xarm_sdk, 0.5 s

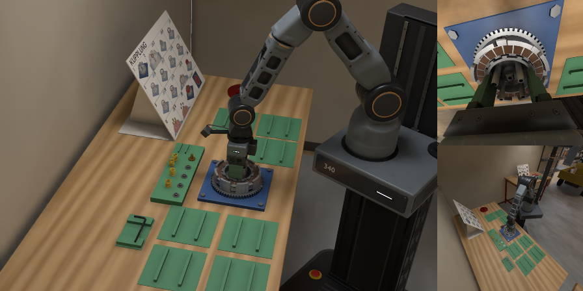R 322 -259 66, -1 1 -100, -87 -50 0, 58. Base. Camera 1421 600 1088, -63 -54 -56, -67 74 4
arm.set_servo_cartesian([321.8, -258.7, 66.2, 179.9, 0.5, -60.2])
arm.set_gripper_position(527)
base.move(0.0, 0.0, 0.0)

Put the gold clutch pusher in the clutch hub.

arm.set_servo_cartesian([324.5, -299.5, 112.3, 179.9, 0.5, -60.3])
arm.set_gripper_position(184)
base.move(-0.1, 0.0, 0.0)
